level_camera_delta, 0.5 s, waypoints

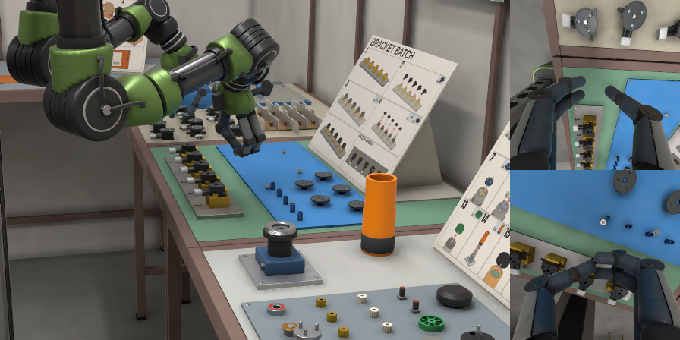R -20 429 1580, 11 99 12, 63 2 -78, 0, tips 0 -7 128, 12 8 131, -12 6 129. L -165 422 1932, 0 100 0, 98 0 21, 28, tips 0 23 145, 12 -22 147, -12 -22 147. Base. Camera 1311, 0 28 96, 100 -2 0

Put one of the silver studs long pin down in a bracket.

R433525484486537517500t500501499i500498499m500501500 L500500500500500500499t500499500i500499500m500500500 B500500500
